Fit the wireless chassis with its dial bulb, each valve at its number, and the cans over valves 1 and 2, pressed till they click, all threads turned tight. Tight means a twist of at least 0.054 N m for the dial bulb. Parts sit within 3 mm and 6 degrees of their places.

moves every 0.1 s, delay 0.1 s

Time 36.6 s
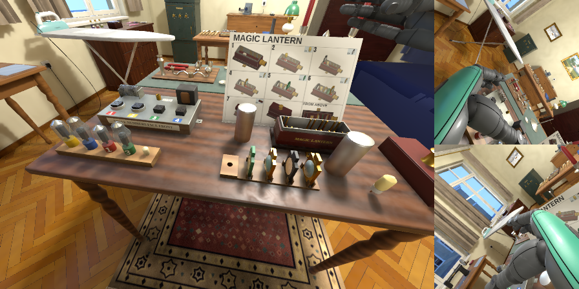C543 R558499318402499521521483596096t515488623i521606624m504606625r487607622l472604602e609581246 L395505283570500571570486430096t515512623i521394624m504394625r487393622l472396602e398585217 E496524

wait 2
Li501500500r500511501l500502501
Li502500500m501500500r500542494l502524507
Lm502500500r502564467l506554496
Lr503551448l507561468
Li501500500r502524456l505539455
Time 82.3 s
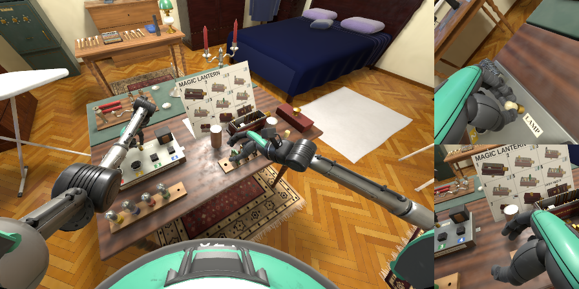C551 R518609329426567503504500600052t515513624i524580625m506580625r490540566l479539560e613577248 L412640361500600500597500523008t515466624i524443626m507442625r490459565l479461559e432583285 E500550

L498502503500531500500i499507498m499507497r500500497l501500497e478524466
L498502502501547500500r500500497
L498503501501553499500i499505498r500500497l500500498
L498503501500554499500r500500497l500500498
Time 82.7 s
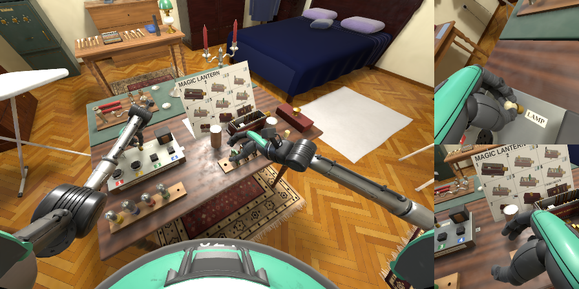C551 R518609329426567503504500600052t515513624i524580625m506580625r490540566l479539560e612577248 L412640362500600500597500474006t515465624i524445625m505443625r490460562l479461555e424590275 E500550

L498503501500555500500e456499460
L498503501501555500500r500499497l500499498
L498503501501555499500
L498503501500553499500
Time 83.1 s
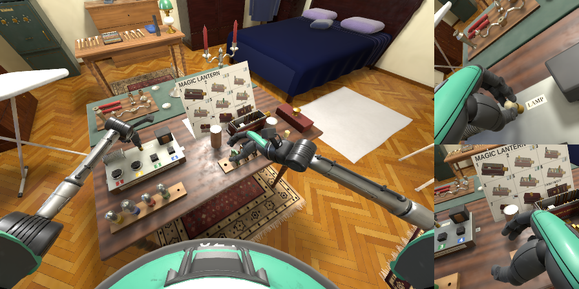C551 R518609329426567503504500600052t515513624i524580625m506580625r490540566l479539560e612577248 L413640361500600499549500413006t517465624i524444625m505443625r490459558l479460553e406590260 E500550

L498503502500550499500t499487496r499499498l500499498
L498503502500548499500
L498503502500546499500e483479506
L497503502500544499500i498506498r500498499l500499500
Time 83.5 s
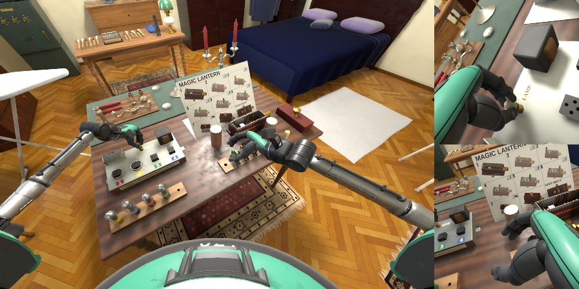C551 R518609329426567503504500600052t515513624i524580625m506580625r490540566l479539560e613577248 L413640361499600499479499402006t516465624i524444625m505443625r490458556l478459551e395581257 E500550

L496503503500545499500
L495503504500547499500
L495503505501540499500
L496503505501521499500
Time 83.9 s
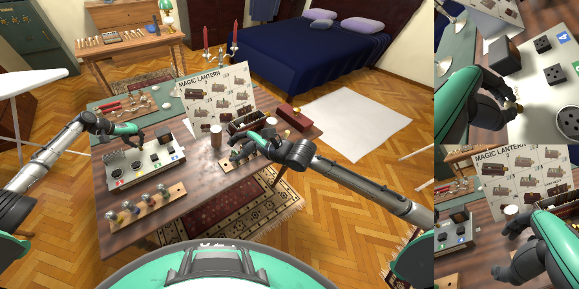C551 R518609329426567503504500600052t515513624i524580625m506580625r490540566l479539560e613577248 L412640361500600499423499436006t516465624i524444625m505443625r490457556l478458551e398577268 E500550

L496503505500506500500
hold
hold
L496503504500498500500t499493498i499503499m500503498
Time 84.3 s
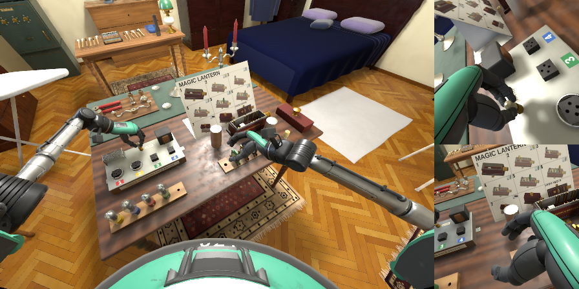C551 R518609329426567503504500600052t515513624i524580625m506580625r490540566l479539560e613577248 L412640361500600500417500445006t516465624i524444625m505443625r490457556l478458551e401575274 E500550

L495503504500496500500t500499500i500501500m500501500
L496502503500492500500t500501500i500499500m500499500
L496503503500485501500t500502500i500499500m500499500
L497503503499473501500t500502500i500498500m500498500
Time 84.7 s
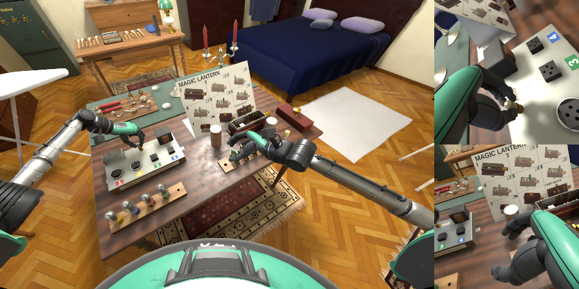C551 R518609329426567503504500600052t515513624i524580625m506580625r490540566l479539560e612577248 L412640361500600500422500438009t516466625i524443626m505441626r490457556l478458551e400576272 E500550

L498503503499462500500t500503500i500498500m500498500
L499503502500457500500t500507500i500491499m500492499r500501502l500501501e483504465
L499503502500457500500t499505500i500490499m501494499r500502506l501502505
L500502503500457500500i499492500r500501504l500501503
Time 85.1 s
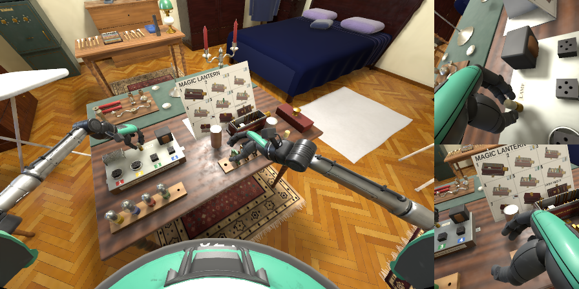C551 R518609329426567503504500600052t515513624i524580625m506580625r490540566l479539560e613577248 L412640360499600499466499406020t516471624i524437625m505436625r490457557l478459552e394578261 E500550

L499503504500453500500t499501500i499498500r500502506l501502505
L498503504500448500500i499501500r500501505l501501504
L498502503500443500500i500502500
L498502503499440500500
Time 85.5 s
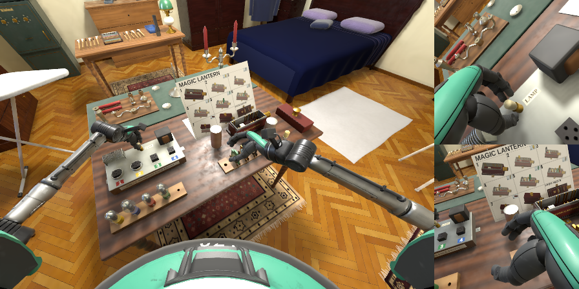C551 R518609329426567503504500600052t515513624i524580625m506580625r490540566l479539560e613577248 L413640361501600500535500406025t515473624i523432625m506434625r490459564l479461558e398584257 E500550

L498502503499439501500r500500501l500500501
L499502503498439501500
L499503503498439500500l500500501
L500503503497440500500
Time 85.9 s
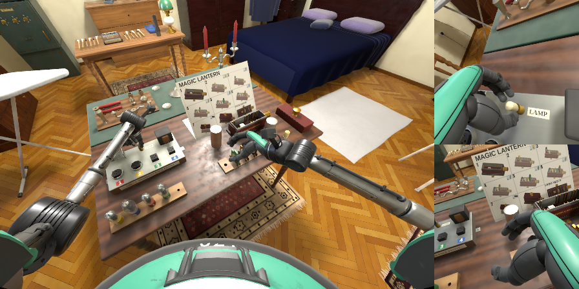C551 R518609329426567503504500600052t515513624i524580625m506580625r490540566l479539560e612577248 L412640362501600501595499468024t515473624i524433625m506434625r490459566l479461559e416591268 E500550

L501502503497452501500
L502502502498475501500
L501503502498492500500
L499503502
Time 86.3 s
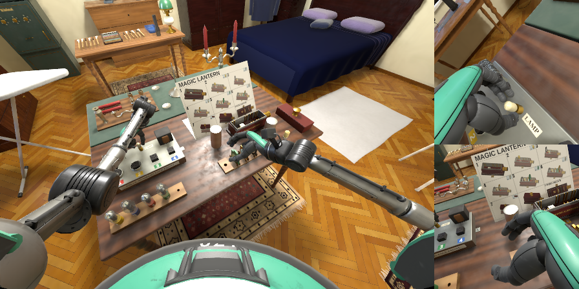C551 R518609329426567503504500600052t515513624i524580625m506580625r490540566l479539560e612577248 L412640361500600500597500522024t515473624i524433625m506434625r490459566l479461560e431584284 E500550

hold
hold
hold
hold
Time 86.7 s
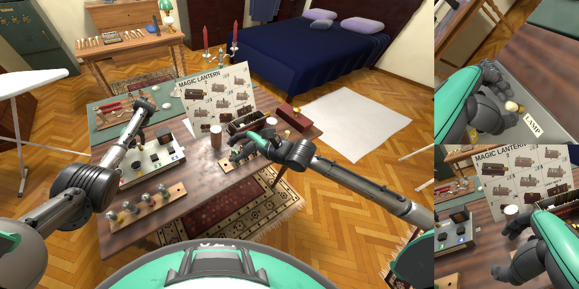C551 R518609329426567503504500600052t515513624i524580625m506580625r490540566l479539560e613577248 L412640361500600500597500523024t515473624i524433625m506434625r490459566l479461560e431583285 E500550

L499503504500500500500
hold
L499503504
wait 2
Lt500497500i500502500m500501500
Lt500495500i500505500m500504500
Lt500495500
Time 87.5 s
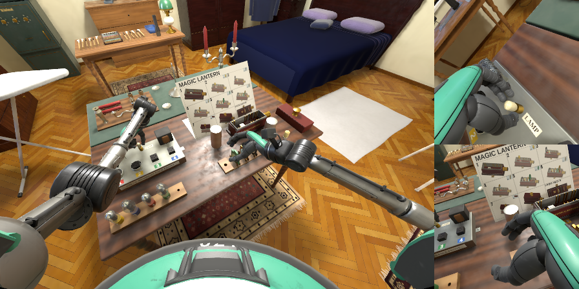C551 R518609329426567503504500600052t515513624i524580625m506580625r490540566l479539560e612577248 L412640362500600500597500523024t515472624i524434625m506434625r490459566l479461560e431583285 E500550

Lt500495500i500505500m500504500
Lt500495500i500505500m500504500
Lt500496500i500505500m500504500
Lt500501500i500505500m500504500
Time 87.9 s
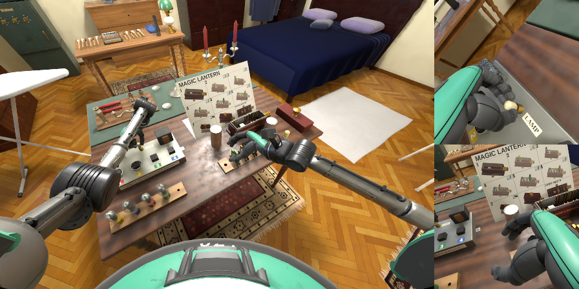C551 R518609329426567503504500600052t515513624i524580625m506580625r490540566l479539560e613577248 L412640362500600500597500523013t515467625i524440625m506439625r490459566l479461560e431583285 E500550

Li500505500m500499500
Lt500496499i500501500m500501500
Lt501490498i499502499m500502499r500500499l500500499
Lt501488497i499503498m500504498r500500497l501500497
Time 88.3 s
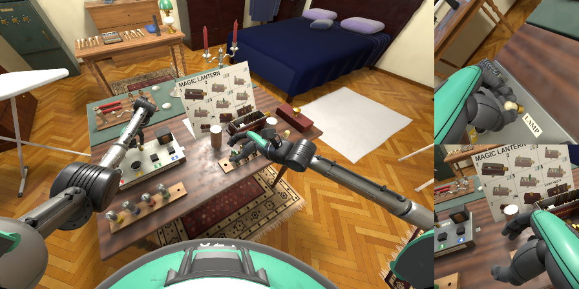C551 R518609329426567503504500600052t515513624i524580625m506580625r490540566l479539560e613577248 L412640362500600500597500523010t515467625i524444626m506440625r490459566l479461560e431583285 E500550

Lt500491497
L498503503500502500500t500491497i499505498m500504498r500500497
L497503503500520500500r500500497l501500498e484520476
L497503502500541500500l501500498
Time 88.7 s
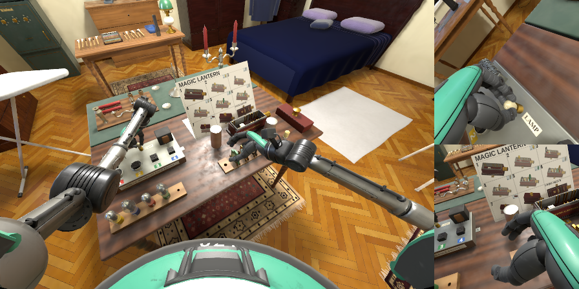C551 R518609329426567503504500600052t515513624i524580625m506580625r490540566l479539560e612577248 L412640362500600500598500519008t515465624i524444625m507441625r490459562l479461557e431583284 E500550

L498503501501551500500t501489497i499503499m499504499r500500497l500500498
R498501502 L498503501501554499500t501487496m499504498l500500498
L498503501500555500500t501485496i499503499m500505499r500499497l500500498e456502458
L498503501500555500500m500504498l500499498
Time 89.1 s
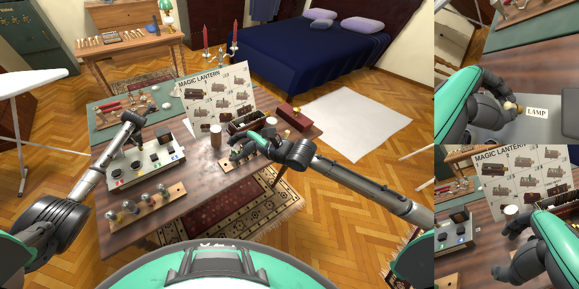C551 R518609329426567503504500600052t515513624i524580625m506580625r490540566l479539560e613577248 L413640362500600500585499447007t516465625i523445625m506442624r490460559l479461554e416591269 E500550

L498503502500555499500t499486496r500499498l500499498
L497504502501554499500t499486495r499499498
L497504502501552499500
L497504502500550499500t498487495r499499499l500499499
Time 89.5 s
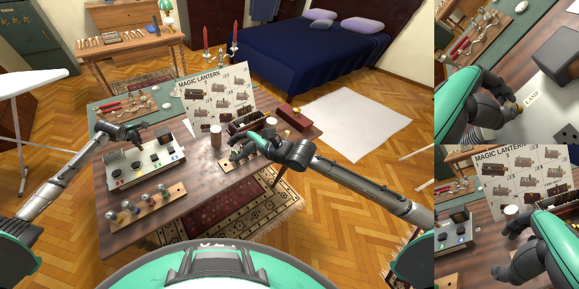C551 R518609329426567503504500600052t515513624i524580625m506580625r490540566l479539560e612577249 L413640361500600499522499402007t517465625i523444625m506442624r490458557l479460552e400586258 E500550

L497504503500547499500e480478503
L496504503500544499500e488482509
L495503504500543499500
L495503505501544499500
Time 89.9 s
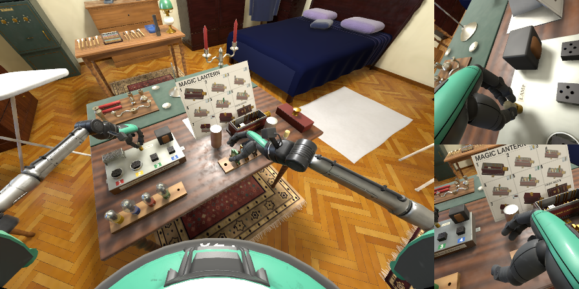C551 R518609329426567503504500600052t515513624i524580625m506580625r490540566l479539560e613577248 L412640361499600499457498410007t516464624i523444625m506441624r489458556l478459551e393578261 E500550

L494504506501545499500
L495503506501533499500
L496503507500515499500
L496503507500504500500t497488496i499505498m500505498r500499499
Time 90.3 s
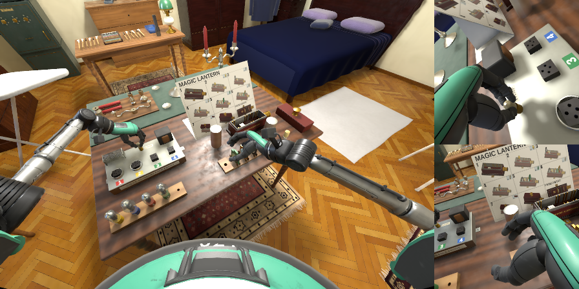C551 R518609329426567503504500600052t515513624i524580625m506580625r490540566l479539560e612577248 L412640361500600500417500444007t516464624i523444625m506441624r489458556l478459551e400575273 E500550

hold
Lt497489497i499504499
L496503506500499500500t499495498i500502499m500502499
L495503506500497500500t501500500i500499500m500499500r500501500
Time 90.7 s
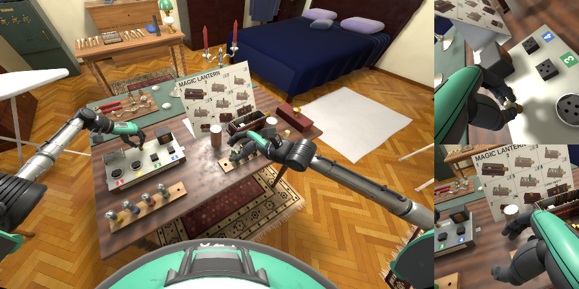C551 R518609329426567503504500600052t515513624i524580625m506580625r490540566l479539560e613577249 L412640361500600500416500445007t516465624i524444625m506441624r490457556l478459551e401575275 E500550

L496503506500493500500t500501500
L496503505500487500500t500502500i500498500m500498500
L497503503499475500500t499502500i500498500m500498500
L498503503499462500500t499503500i500496500m500496500
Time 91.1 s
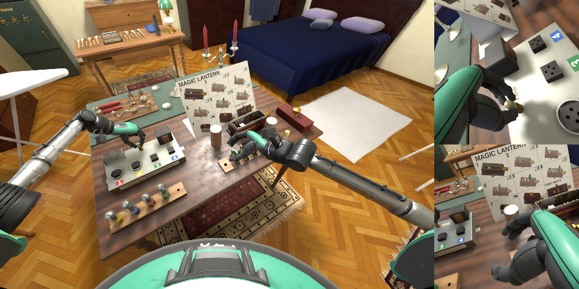C551 R518609329426567503504500600052t515513624i524580625m506580625r490540566l479539560e613577248 L411640361500600499426499433011t517467624i524441625m506439624r490458556l478459551e399576271 E500550

L499503503500456500500t499506500i500492500m500494501r500502503l500501504e486511461
L500503502501455500500i499491500m500496501r500501506l500501503
L499502503500456500500i500495500r500501505l501502506
L499502504500454500500i500499500m500499500l501500503
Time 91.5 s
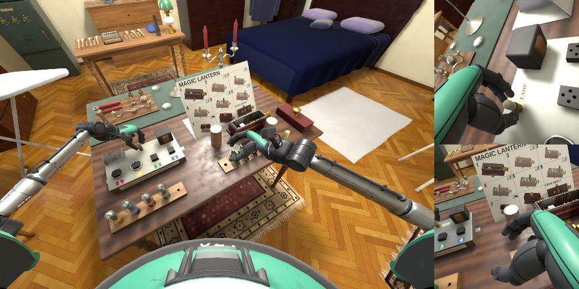C551 R518609329426567503504500600052t515513624i524580625m506580625r490540566l479539560e613577248 L412641361500600499479499402024t516472624i524433625m506434625r490460560l478460554e394580259 E500550

L499502504500448500500t499501500r500500502l500500503
L498502504499443500500r500500502l500500502
L497502503499440501500r500500502
L498503503499439501500r500500502
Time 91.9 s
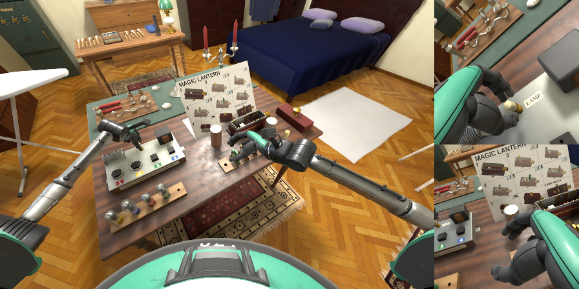C551 R518609329426567503504500600052t515513624i524580625m506580625r490540566l479539560e613577248 L413640361501600500552499415025t515473624i524433625m506433625r490460563l478460558e402588258 E500550

L498503503498439501500r500500502l501500501
L499503503498440501500r500500502
L500502503498440501500
L501502503498449500500r500500501l500500501
